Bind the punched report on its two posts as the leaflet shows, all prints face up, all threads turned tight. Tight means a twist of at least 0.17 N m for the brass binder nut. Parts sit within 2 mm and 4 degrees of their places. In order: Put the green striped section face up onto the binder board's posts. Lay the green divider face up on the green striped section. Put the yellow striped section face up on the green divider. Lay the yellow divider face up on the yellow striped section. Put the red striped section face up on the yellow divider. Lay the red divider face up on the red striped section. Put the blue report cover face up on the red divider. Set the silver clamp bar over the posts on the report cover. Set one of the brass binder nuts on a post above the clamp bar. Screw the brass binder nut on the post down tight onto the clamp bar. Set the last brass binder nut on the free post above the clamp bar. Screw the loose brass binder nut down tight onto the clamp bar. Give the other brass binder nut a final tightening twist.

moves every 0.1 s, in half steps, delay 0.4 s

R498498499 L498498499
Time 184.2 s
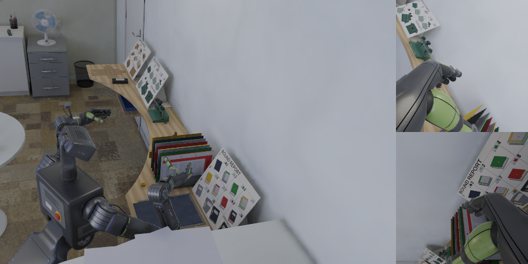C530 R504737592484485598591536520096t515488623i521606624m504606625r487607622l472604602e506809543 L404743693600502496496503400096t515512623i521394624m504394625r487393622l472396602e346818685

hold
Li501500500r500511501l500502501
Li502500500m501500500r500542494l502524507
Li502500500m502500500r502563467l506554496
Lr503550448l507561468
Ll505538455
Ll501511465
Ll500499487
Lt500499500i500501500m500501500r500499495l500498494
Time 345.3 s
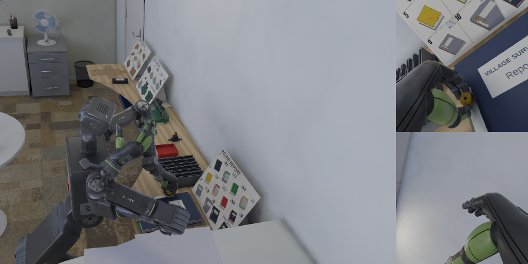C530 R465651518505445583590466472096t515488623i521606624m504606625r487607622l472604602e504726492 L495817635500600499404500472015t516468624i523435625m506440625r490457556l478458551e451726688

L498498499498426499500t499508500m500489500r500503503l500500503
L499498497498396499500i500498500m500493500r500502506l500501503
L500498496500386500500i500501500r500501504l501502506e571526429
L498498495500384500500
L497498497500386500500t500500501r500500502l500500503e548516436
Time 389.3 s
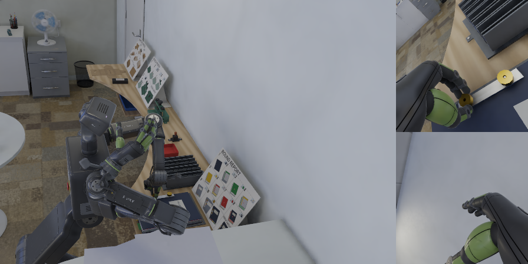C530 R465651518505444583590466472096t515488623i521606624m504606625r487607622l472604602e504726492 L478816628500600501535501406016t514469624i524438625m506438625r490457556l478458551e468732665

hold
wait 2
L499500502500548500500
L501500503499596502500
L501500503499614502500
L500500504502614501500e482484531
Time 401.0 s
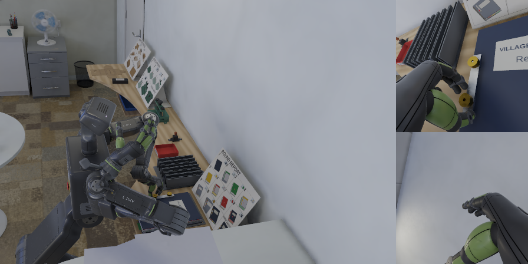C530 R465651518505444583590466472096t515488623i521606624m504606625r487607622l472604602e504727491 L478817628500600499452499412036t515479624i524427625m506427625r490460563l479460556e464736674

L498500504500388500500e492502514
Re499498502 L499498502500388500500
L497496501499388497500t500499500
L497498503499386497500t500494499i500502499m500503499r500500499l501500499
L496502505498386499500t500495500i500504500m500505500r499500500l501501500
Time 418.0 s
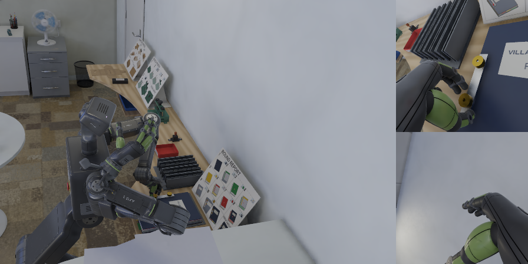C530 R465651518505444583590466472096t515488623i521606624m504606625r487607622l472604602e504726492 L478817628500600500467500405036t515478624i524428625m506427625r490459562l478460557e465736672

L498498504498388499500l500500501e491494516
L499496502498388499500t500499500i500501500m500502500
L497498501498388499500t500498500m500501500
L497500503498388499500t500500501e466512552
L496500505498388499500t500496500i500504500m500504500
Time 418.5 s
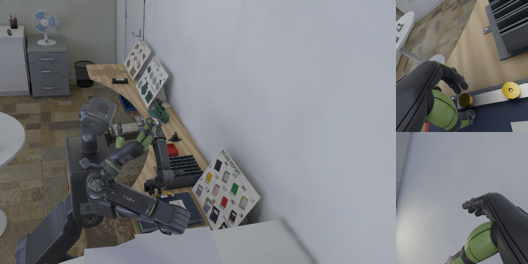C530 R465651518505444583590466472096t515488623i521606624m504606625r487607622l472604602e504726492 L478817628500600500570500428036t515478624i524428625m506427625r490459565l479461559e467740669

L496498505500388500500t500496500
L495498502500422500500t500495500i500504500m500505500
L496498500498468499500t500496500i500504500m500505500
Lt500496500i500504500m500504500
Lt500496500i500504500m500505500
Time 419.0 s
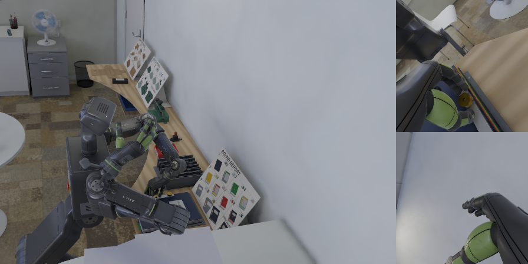C530 R465651518505444583590466472096t515488623i521606624m504606625r487607622l472604602e504726492 L478817628500600500596500528030t515476624i524431625m506430625r490459566l479461560e459742681

Lt500501500i500504500m500505500
Li500504500m501500500
L497500501500516500500t500497499i500500499m500501499
L499500502501558498500t500490498i499502499m500504498r500500499l500500499
L500500500501596498500t501484496i499505498m499507497r500500497l501500497
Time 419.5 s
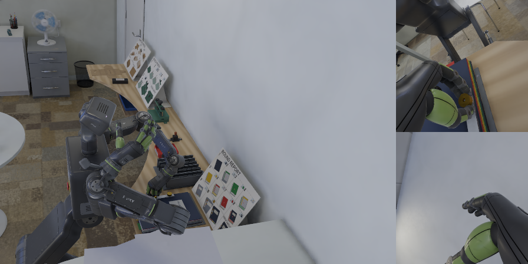C530 R465651518505444583590466472096t515488623i521606624m504606625r487607622l472604602e504726492 L478817628500600500586500551019t516471625i524436625m506437626r490459566l479461560e453743688

L501498498502612501500t501483495i499508498m500509497
L499498497502600501500t500484495r500500497l501500497e541484442
L498498499502556501500r500500497l500500498
L497498501500518500500t498486495i498509497l500500498
Lr500500497l500500498
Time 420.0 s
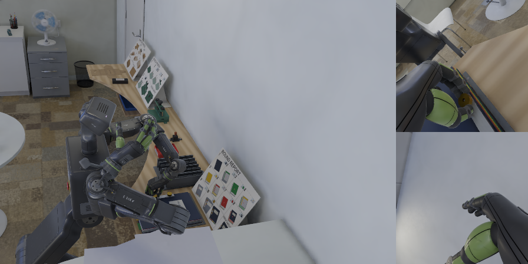C530 R465651518505444583590466472096t515488623i521606624m504606625r487607622l472604602e504726492 L478817628501600500600499502017t517469624i523437625m506437625r490459564l479461558e459743681

hold
Li499508498r499499497l500499498
hold
L498498499
Lt497485496r500499498l500499498
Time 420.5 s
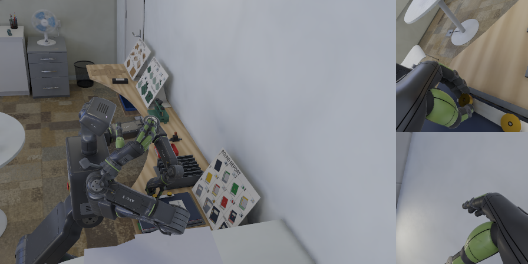C530 R465651518505444583590466472096t515488623i521606624m504606625r487607622l472604602e504726492 L478817628500600500594500466016t517469624i523438625m506438625r491460560l479461554e464741674

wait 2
L498498499501548498500
L499498497500596500500
L499498497502614501500
L498498499502608501500
L498498499500566500500
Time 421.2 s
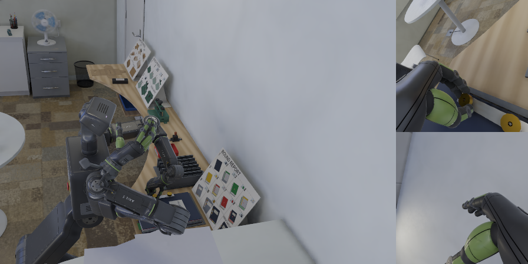C530 R465651518505444583590466472096t515488623i521606624m504606625r487607622l472604602e504726492 L478817628500600500594500466016t516469624i524438625m506438625r490458556l478459551e464741674

L498498499500524500500
hold
hold
L497498501500548500500e501480492
L497498501500596500500
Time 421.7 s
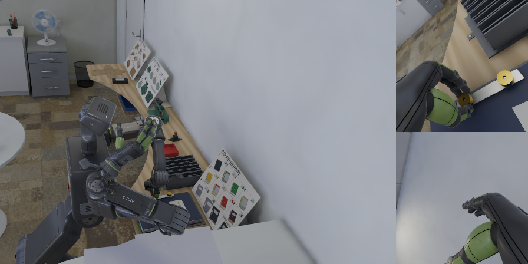C530 R465651518505444583590466472096t515488623i521606624m504606625r487607622l472604602e504726492 L478817628500600500537500407016t516469624i524438625m506437626r490458556l478459551e468736667

L497498501500612500500
L497498501500606500500
L497498501500564500500e488486521
L497498501500522500500
hold
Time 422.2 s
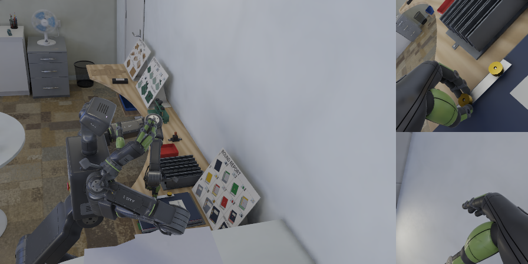C530 R465651518505444583590466472096t515488623i521606624m504606625r487607622l472604602e504726492 L478817628500600500499500400016t515469624i524438625m506437626r490458556l478459551e468732666

hold
L497498501501546498500
L499498502501596498500
L497498503500612500500e443474573
L497498503501606503500t501484495r500499500e423500599
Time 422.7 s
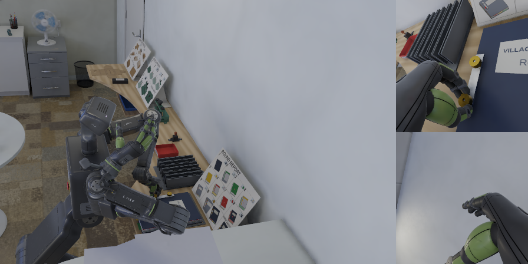C530 R465651518505444583590466472096t515488623i521606624m504606625r487607622l472604602e504726492 L478817628500600500450500413016t515469624i524438625m506437626r490458556l478459551e466729669

L497498503502566501500
L497498503501522498500
hold
hold
hold
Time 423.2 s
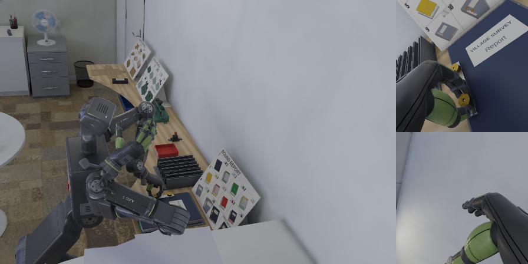C530 R465651518505444583590466472096t515488623i521606624m504606625r487607622l472604602e504726492 L477817627499600500404499472016t515470624i524438625m506437626r490458556l478459551e454725684

hold
hold
L498498504
hold
hold
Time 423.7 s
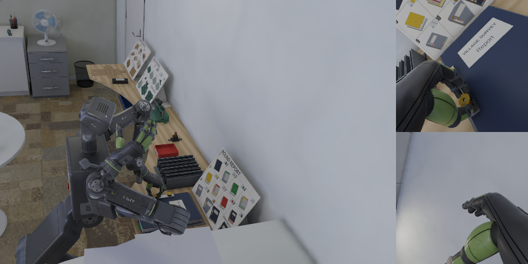C530 R465651518505444583590466472096t515488623i521606624m504606625r487607622l472604602e504726492 L477817628500600501402500482016t516469624i524438625m506438626r490457556l478459551e452725686

hold
Lt499492498i499504499m500504498e494510508
L498498504500498500500t499500500i500501500m500500501e492516514
Lt500502500i500498500m500498500e492518512
L499498502500490500500t500504500i500496500m500496500
L499500502498450499500t500509500i500491500m500490499r500501502l500501501
L500500500498408499500t499509500i500491500r500503503l501503503
L498498499500390500500t499504500i500495500m500495500r500502506l501502505e562548429
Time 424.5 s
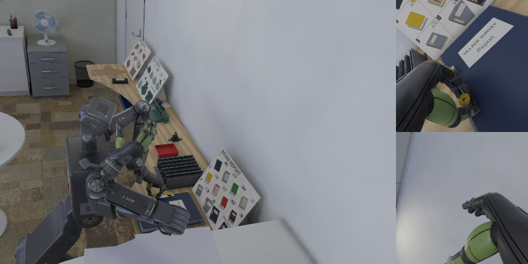C530 R465651518505444583590466472096t515488623i521606624m504606625r487607622l472604602e504726492 L477817628500600500402500481018t516470625i524437626m506437626r490457556l478459551e451727688

L499498497500386500500r500501504e556522429
L498498499501386498500r500500503e545504435
L498496499501386498500r500500502l500500502
L497498501500386500500r500500502e517510472
L498500504498386499500r500500502l500500502e508502486
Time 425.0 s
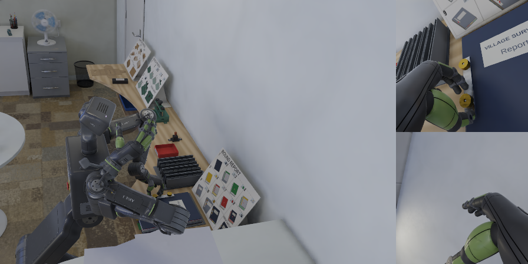C530 R465651518505444583590466472096t515488623i521606624m504606625r487607622l472604602e504726492 L478817628500600500428500430037t516480625i524427626m506427625r490460559l479461554e460736679

L499498502499386497500r500500502
L497498501498388499500r500500502l501500502e495504506
L497500501498388499500
Re498502499 L497496501498388499500t500499500i500501500m500501500l500500501e481508533
L497498503498388499500t500494499i499503499m500503499
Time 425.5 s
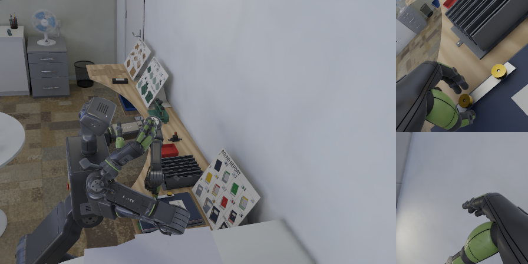C530 R465651518505444583590466472096t515488623i521606624m504606625r487607622l472604602e504726492 L478817628500600500529500404036t515479625i524428626m506427626r490460564l478461558e467738668

L497498503498388499500t500495500i500505500m500505500
L496500505498388499500t500495500i500505500m500505500
L496500505500396500500t500497500i500504500m500505500
L497498503500436500500t500496500i500505500m500505500
L497498501498478499500t499496500i500505500m500505500
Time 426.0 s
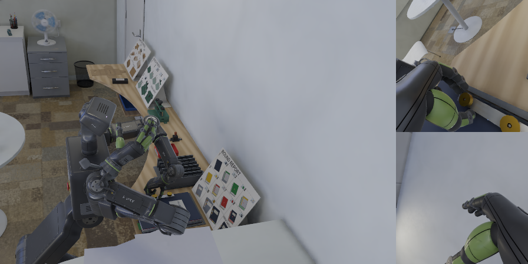C530 R465651518505444583590466472096t515488623i521606624m504606625r487607622l472604602e504726492 L478817628500600500598500481033t515477624i524429625m506428625r490460566l479461559e463741676

L498498499t499496500i500505500m500502500
Lt500501500i500505500m500500499
Lt500499500i500501500m500502500
Lt500492498i499503499m500505499l501499499
L499500502501526498500t501484495i498506497m499509497r500500497l501499498
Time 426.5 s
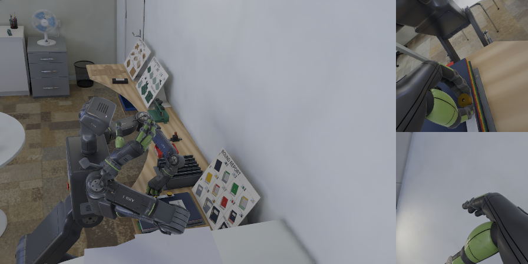C530 R465651518505444583590466472096t515488623i521606624m504606625r487607622l472604602e504726492 L478817629500600500586500551019t515471624i524437625m507435626r490460566l478461560e453743688

L500500500503572499500t501478492i498510496m499511495l501500497
L501498498502604501500t501478492i498511496m499512495r500500497l500500497e555488435
L499498497502614501500t501478492i498512496m500512495r500500497
L499498497502588501500t501477491m500513494r500500497l500500498
L498498499500542500500r500500497l501499498
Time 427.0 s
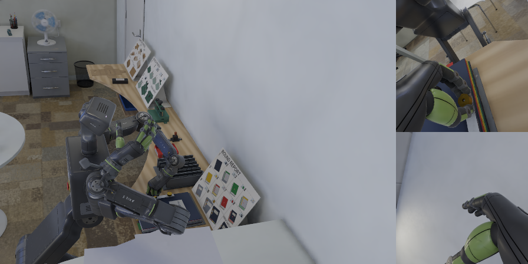C530 R465651518505444583590466472096t515488623i521606624m504606625r487607622l472604602e504726492 L478817629500600500590500544016t516469624i524438625m506437626r490460565l479461559e454743686

L498498499500512500500t500477491r500500497l501499498
L498498499500502500500
Li498513496m499513495r499499498l500500498
L498498499500526500500
L498498499500572500500
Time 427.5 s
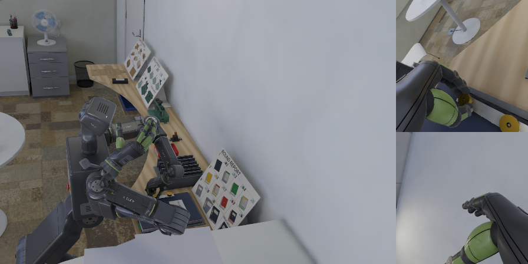C530 R465651518505444583590466472096t515488623i521606624m504606625r487607622l472604602e504726492 L478817628500600500594500467015t517468624i523438625m507437625r491460560l479460555e464741674

L496498498500602500500t499477491r500499499l500499499e518478469
Re502502501 L496498498500612500500
L496498500502590501500e509476480
L496496500502544501500r500498499l500499499
L497498501500512500500
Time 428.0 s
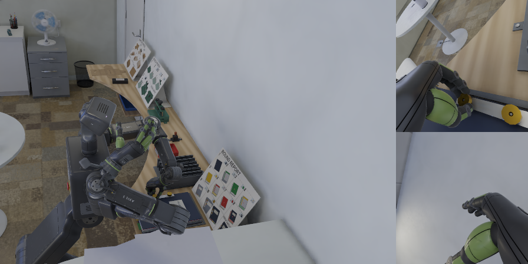C530 R465651518505444583590466472096t515488623i521606624m504606625r487607622l472604602e504726492 L478817628500600500583500444015t517468624i523439625m506437626r490459557l479460552e466740671

hold
hold
hold
L495498502500548500500
L495498502500596500500
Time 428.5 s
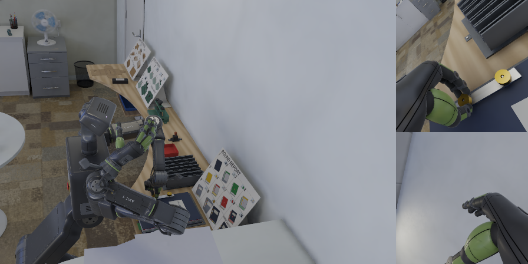C530 R465651518505444583590466472096t515488623i521606624m504606625r487607622l472604602e504726492 L478817628500600501535501406015t515468624i523439625m506437626r490457556l478458551e468736666

L497498503502612501500
L497498503502606501500
L497498503500568500500e487486520
L497498503500524500500t498476491m500511495
hold
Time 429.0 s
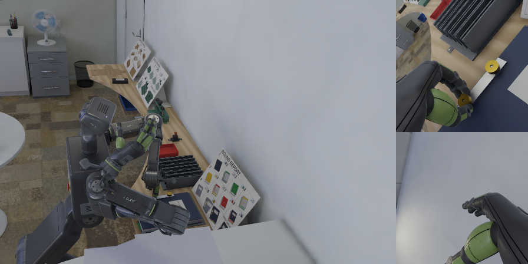C530 R465651518505444583590466472096t515488623i521606624m504606625r487607622l472604602e504726492 L478817628500600500489500401015t516468624i523440625m506438626r490457556l478458551e468733666

hold
L497498503500522500500t496476491
L497498503500546500500
L496498505500554500500
L498498505500554500500
